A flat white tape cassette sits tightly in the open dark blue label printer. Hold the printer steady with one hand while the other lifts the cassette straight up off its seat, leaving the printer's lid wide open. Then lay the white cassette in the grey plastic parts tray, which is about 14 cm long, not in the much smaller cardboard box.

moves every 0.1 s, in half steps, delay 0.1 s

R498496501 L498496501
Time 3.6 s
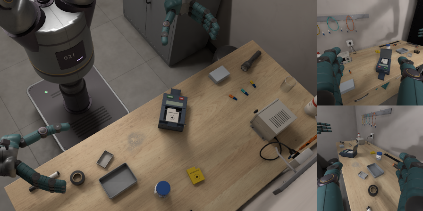C560 R429772350598519507508498400201t500381732i537616735m500616735r463616735e325655390 L554759492523514404403509478202t500620732i537383734m500383734r463383734e521636582

L498496501i500497499r500497499
Li500483493r500483493
R499498503 Li500472487r500472487
Li500463478r500463478
hold
Li500480485r500480485
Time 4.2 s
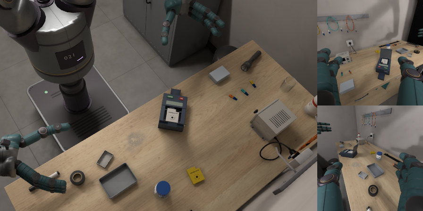C560 R429773350598519507508498400201t500381732i537616735m500616735r463616735e325655390 L554759492523514404403509478202t500620732i537350718m500383734r463350718e521635582

hold
hold
hold
Ri500504499r500504499
Ri500517493r500517493
Ri500528487r500528487
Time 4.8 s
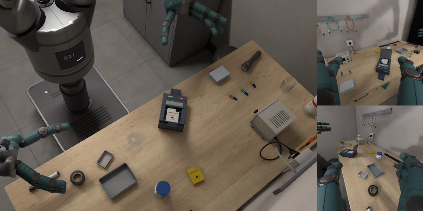C560 R429773350598519507508498400201t500381732i537619734m500616735r463619734e325655390 L554759492523514404403509478202t500619732i537337708m500383734r463337708e521635582

Ri500537478r500537478
Ri500527482r500527482
Ri500519485r500519485
Ri500510492r500510492
hold
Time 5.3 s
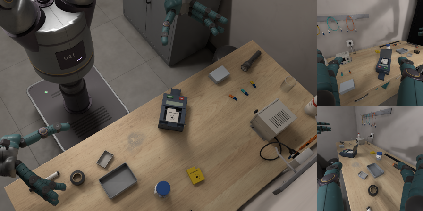C560 R429773350598519507508498400201t500380732i537660710m500616735r463660710e325655390 L554759492523514404403509478202t500619732i537337708m500383734r463337708e521635582

Rt500501500 Lm500501500
R504496505502500504500t500506500m500494500 L498506495502502499500t500494500m500506500
R512496512505502507500t500512500m500489500 L495518483506504499500t500488500m500512500
R526496519510504513500t500511500m500489500 L493532468511508500500t500489500m500512500
R535496524512506519500t500509499m500489499 L491544454515510500500t500491500m500511500
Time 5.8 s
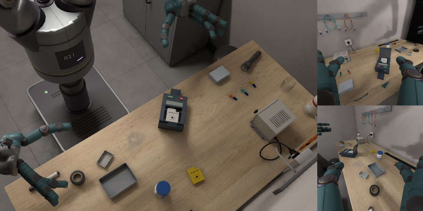C560 R431773352597522507507501400190t500389732i537664707m500607735r463664707e326654390 L553762489521517404402510480190t500611732i537337708m500393735r463337708e522636581

R544496531515508524500t500507499m500489499 L488556442520512500500t500493500m500511500
R551498537518510527500t500506500m500489500 L486564432522514501500t500494500m500511500
R554498540519510529500t500507500m500488500 L484568428524516500500t500494499m500511499
R557498541520512531500t500507500m500487500 L483570427526516500500t500493499m500504500
R560496542519514529500t500508500m500488500 L483568427528514499500t500492499m500504500
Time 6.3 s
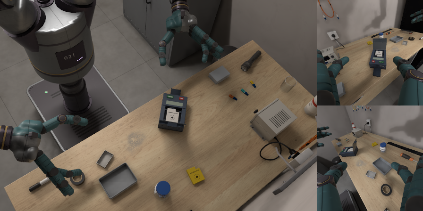C560 R445774361590543504495519402161t500400732i537664707m500590735r463664707e335639398 L550780471507532406401512497162t500600732i537337708m500410734r463337708e529641571

R560496542516516528500t500508500m500488500 L483566427528514499500t500491500
R560498542516516528500t500508499m500487500 L484564428528514499500t500500501i500500499m500510501r500500499
R563498544518518525500t500509499m500488500 L485560435526512500500t500488503i500504503m500528501r500504503
R566498545515518524500t500509500m500488500 L488552447521508497500t500498500i500498498m500499500r500498498
R564498546515520524500t500510500m500488500 L491542458514504496500t500497499
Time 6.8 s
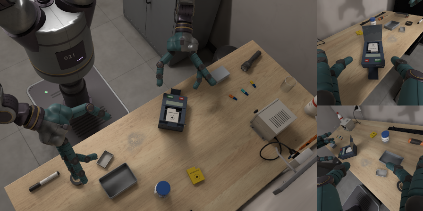C560 R462776372577564499472533410130t500412732i537664707m500571734r463664707e348625408 L546800452494551414401510513134t500590734i537344714m500427736r463344714e535647554

R565500548515522524500t500510500m500488500 L492530473508502499500t500502498i500490491r500490491
R567500549512524523500t500511500m500488500 L495518485i500494494r500494494
R569500548509526520500t500511500m500488500 L495508493i500495495r500495495
R567502549509528520500t500510500m500488500e569494518 L497500497
R565504548508528518500t500510500m500488500e568502510 Li500494494r500494494
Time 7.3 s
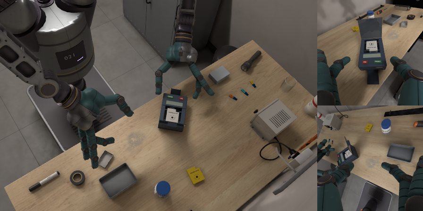C560 R480778384560580492444535425097t500427732i537664707m500553734r463664707e363619416 L544807446492555417402510516149t500590732i537340710m500413735r463340710e538651547

R567500543507528516500t500512500m500488500e568508505
R567500543506530515500t500512500m500488500e578510508
R567504549507532516500t500512500m500488500e590512515 L496496500
R568504547503532516500t500512500m500495500e599514522
R566504545499532513500t500512500m500495500
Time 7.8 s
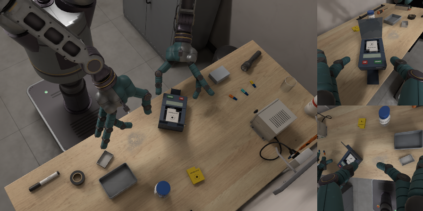C560 R497780397541590483419528448063t500443732i537664707m500535735r463664707e382620420 L544807446493556417402510515149t500590732i537340710m500413735r463340710e537651547

R562504543499532512500t500512500
R560506543499532512500t500512500
R559506540499532512500t500512500
R561508539497532512500t500503500m500499500
R558508538494532511500t500508498i500497502m500486496r500497502 L498496501
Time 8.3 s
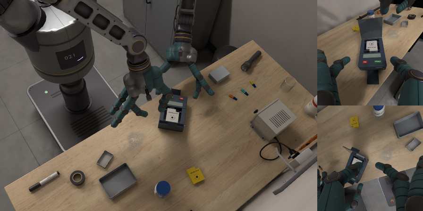C560 R514783408521594473404515477043t500460732i537664707m500531734r463664707e408626428 L544807446493556417402510515149t500590732i537340710m500413735r463340710e537651547

R558510538494532511500t500503500i500500499m500500501r500500499
R558512538493532510500t500504500i500501499m500503501r500501499
R561514539493532510500t500503501
R561520539492528508500
R563526538493520505500
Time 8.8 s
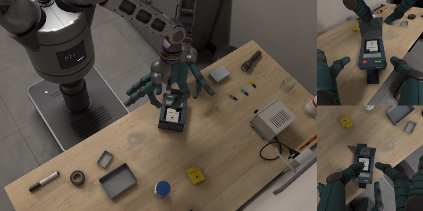C560 R530787418498594467400501508037t500465732i537665706m500531735r463665706e435640439 L545807446493556417402510515149t500590732i537340710m500413735r463340710e537651547

R550528529496510500500
R528522514
R510512502
R501506497
hold
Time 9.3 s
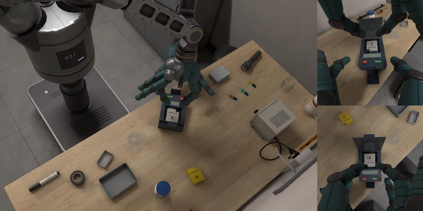C560 R540793424493593464401499516037t500466732i537664707m500531735r463664707e449653447 L544807446493555417402510515149t500590732i537340710m500413735r463340710e537651547

hold
hold
R496498500500500500500
hold
hold
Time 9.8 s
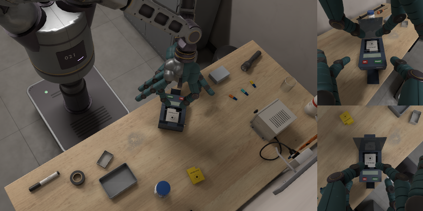C560 R540794423494593464401500515037t500466732i537664707m500531735r463664707e449653447 L545807446493555417402510516149t500590732i537340710m500413735r463340710e537651547

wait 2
R496492500 L494494501
R494492501 L494492501
hold
R496496502
hold
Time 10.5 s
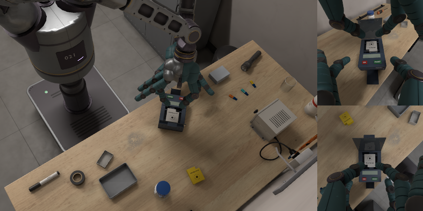C560 R539793423495593464401500515037t500466732i537664707m500531735r463664707e448652446 L544806446493556417402510515149t500590732i537340710m500413735r463340710e537650547

hold
R496498500 L497504497
R494500496 L494514492t500498500i500496496m500501500r500496496
R495506493 L492528482t500492500m500507500
R494510492 L490538476t500488500m500511500
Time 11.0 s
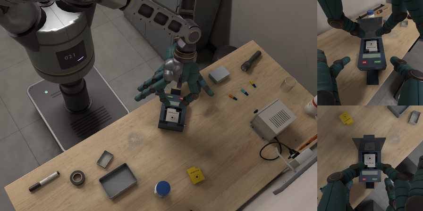C560 R539793423494593464401500515037t500466732i537664707m500531735r463664707e448652446 L544808445493555417402510516149t500590732i537340710m500413735r463340710e538652546

R494520492e512518501 L492538477m500512500
R492526491 L495530483t500493500m500512500
R493530494 L493520490t500495500m500512500
R494532496 L495510493t500495500m500505500
R495528498 L497504497t500493500m500500499
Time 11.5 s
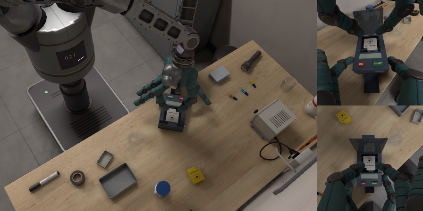C560 R538800421494593464401500516037t500466732i537664707m500531735r463664707e450655446 L543818439492555417402510516121t500578732i537341711m500429735r463341711e543662542

R496522500 Lt500501500m500504500
R498512501 L498502501t500488500i500498498m500527497r500498498
R498508501 L499508503t500474498i500503502m500548491r500503502
Lt500465496i500508506m500556487r500508506
L495506504t500465496i500508506r500509507
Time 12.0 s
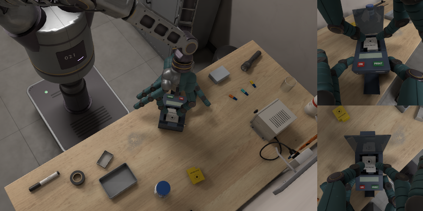C560 R538806420494593464401500516037t500466732i537664707m500531735r463664707e452659445 L543819439492555417402510516114t500576732i537344714m500433734r463344714e543663541

L495506504t500461495i500505504m500558486r500505504
Li500502501r500502501
Li500501500m500559486r500502501
R497502499 Lt500462495
R497508499501498502500 Li500506504r500506503
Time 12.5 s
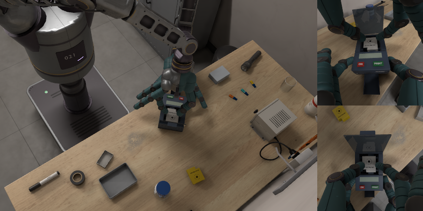C560 R538807420494593464401500515037t500466732i537664707m500531735r463664707e452659445 L543819439492555417402510516113t500574731i537357723m500433734r463357723e543663541

R497512499 Li500508505m500558486r500506504
R498510501 Lr500506504
R498508501 Li500503501r500506503
R498508501 Li500502501r500501500
R496508502 Li500502501m500559486r500501500
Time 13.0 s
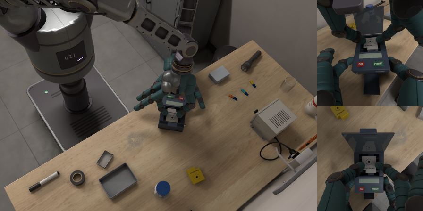C560 R538810420494593465401499515036t500466732i537664707m500531734r463664707e453662445 L543819439492555417402510516113t500574731i537365728m500433734r463365728e543663541

R496506500 Li500504502r500503501
R496506500m500503501
Rt500502500m500501501 Lr500505502
Rt500507500m500496501 Li500503501r500505502
Rt500503499m500498500
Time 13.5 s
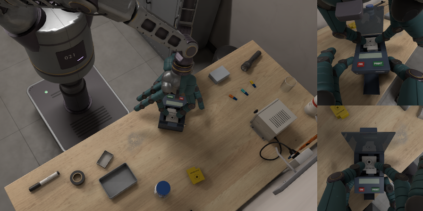C560 R538811420494593465401499515032t500467732i537664707m500528733r463664707e453662445 L543819439492555417402510516113t500574731i537369730m500433734r463371730e543663541

R496506500t500515495i500495504m500479493r500495504 Li500503501r500504502
Rt500525489i500490508m500462482r500490508 Li500503501r500503501
Rt500532485i500490508m500453476r500490508
Ri500490508r500490508 Li500503501
Ri500490507r500490507
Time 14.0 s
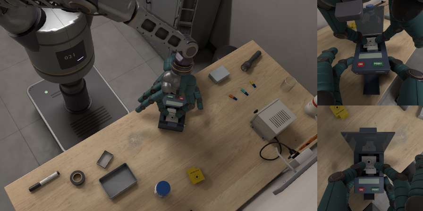C560 R538811420493593465401499515029t500470732i537655714m500527734r463655714e453662445 L543819439493555417402511515113t500574732i537374732m500433734r463376732e543664541

Ri500489507r500489507
Ri500489507r500489507
Ri500489507r500489507
Ri500489506r500489506
R496504502i500489506r500489506
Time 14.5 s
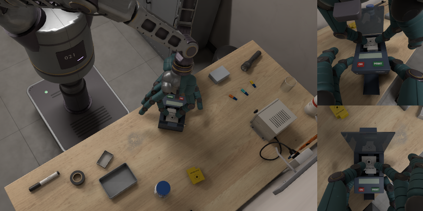C560 R538811420493593465401498515029t500470731i537638725m500527734r463638725e453663445 L543819439493555417402511515113t500575732i537376732m500433734r463376732e543664541

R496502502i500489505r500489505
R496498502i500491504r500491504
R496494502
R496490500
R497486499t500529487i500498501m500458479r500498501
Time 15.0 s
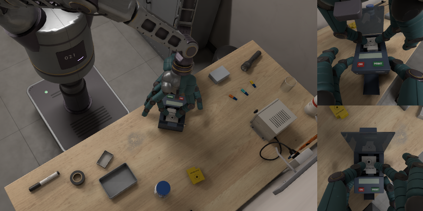C560 R538811420493593465401498515029t500470731i537625732m500527734r463625732e453662445 L543819439493555417402511515113t500575732i537376732m500433734r463376732e543663541

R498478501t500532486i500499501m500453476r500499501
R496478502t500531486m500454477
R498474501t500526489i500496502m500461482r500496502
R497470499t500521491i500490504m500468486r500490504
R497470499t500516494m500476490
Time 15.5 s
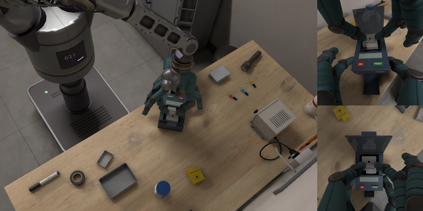C560 R538805420494593465401499515029t500470731i537622733m500527734r463622733e452659445 L542819439493555417402511516113t500575732i537376732m500433734r463376732e543663541

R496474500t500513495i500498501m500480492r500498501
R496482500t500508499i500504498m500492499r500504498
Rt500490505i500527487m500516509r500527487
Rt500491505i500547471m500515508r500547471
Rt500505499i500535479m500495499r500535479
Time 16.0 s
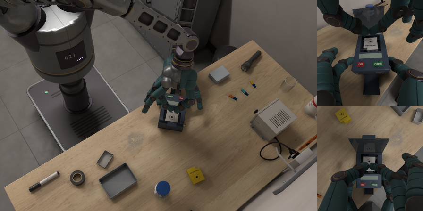C560 R538801420494593465401499515005t500480729i537632729m500513731r463632729e450656444 L542819439493555417402511516113t500575732i537376732m500433734r463376732e543663541

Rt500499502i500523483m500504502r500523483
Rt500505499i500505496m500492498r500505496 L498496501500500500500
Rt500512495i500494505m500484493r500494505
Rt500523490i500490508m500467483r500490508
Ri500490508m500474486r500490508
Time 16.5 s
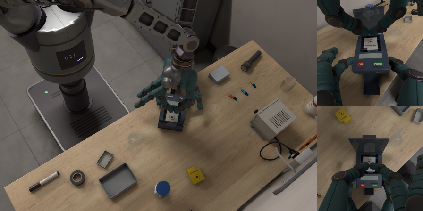C560 R538801420494593465401499515000t500484729i537658712m500507729r463658712e450657444 L543819439493555417402511516113t500575732i537376732m500434734r463376732e543663541

Ri500490508r500490508
R496500502t500487503i500511491m500519505r500511491 L496500502
R498508501t500480503m500525505 L496504502
R497514499t500480503i500510491m500525505r500510491 L496506502
R497518499i500505495r500505495
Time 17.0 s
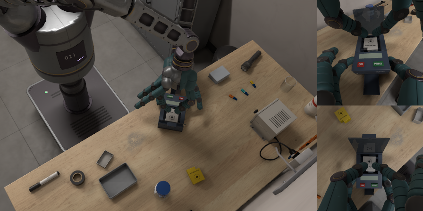C560 R538803420494593465401499515022t500473731i537661709m500524733r463661709e450657445 L542819439493555417402511516113t500575732i537376732m500433734r463376732e543664541

R497516499499502498500m500505501 L497506503
R496512502t500498500
R496504502
Rt500501500
R498496501m500499500
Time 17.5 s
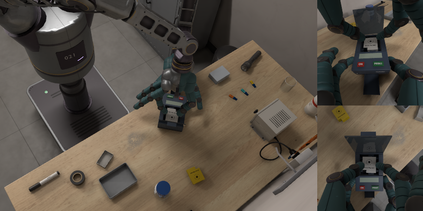C560 R538807420494593464401500516039t500465732i537664706m500532735r463664706e452660445 L542819439493554416402511516113t500575732i537376732m500433734r463376732e544664541

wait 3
R498498501
R498504501
R496510502502500499500
R496512502
R496510502
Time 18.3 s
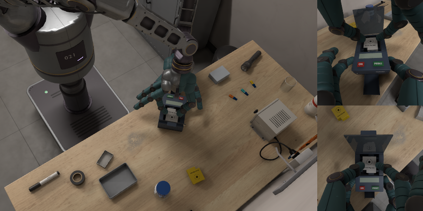C560 R538808420494593465401500516038t500466732i537664706m500532735r463664706e452660444 L543819439493554416402511516113t500575732i537376732m500433734r463376732e544664541

R498508501
R498508501
R496508502
R496508502
Rm500503501
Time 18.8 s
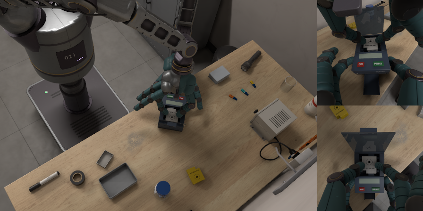C560 R538810421494593465401500516034t500466732i537664706m500529734r463664706e453662444 L543819439493555416402511516113t500575732i537376732m500433734r463376732e544664541

R496506500t500502500m500500501
Rt500507500m500495501
R496506500t500504499i500499501m500495499r500499501
Rt500515494i500493506m500477491r500493506
Rt500527488i500490508m500460480r500490508
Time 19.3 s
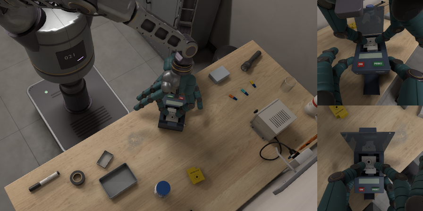C560 R538811421494593465401499516029t500469732i537664706m500526734r463664706e453662444 L543819439493555416402511515113t500575732i537376732m500433734r463376732e544664541

Rt500532486i500490508m500454476r500490508
Ri500490508r500490508
Ri500490507r500490507
Ri500489507r500489507
Ri500489507r500489507
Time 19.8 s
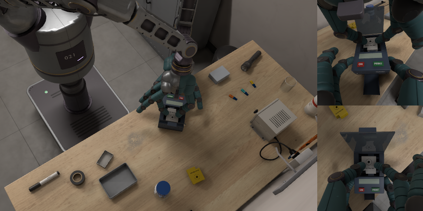C560 R538811421494593465401500516029t500469731i537649718m500526734r463649718e453662444 L543819439493555416402511515113t500575732i537376732m500433734r463376732e544664541

Ri500489506r500489506
Ri500489506r500489506
Ri500489506r500489506
R496500500i500491505r500491505
R496496500i500492504r500492504
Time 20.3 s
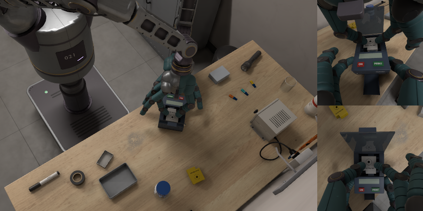C560 R538811421494593465401500516029t500469731i537633728m500526734r463633728e453662444 L543819439493555416402511515113t500575732i537376732m500433734r463376732e544664541

R496492502
R498488501t500529487i500496502m500456478r500496502 L496506502
R498484501t500530487
R498482501t500531486m500454476
R497478499t500527489i500497501m500460481r500497501
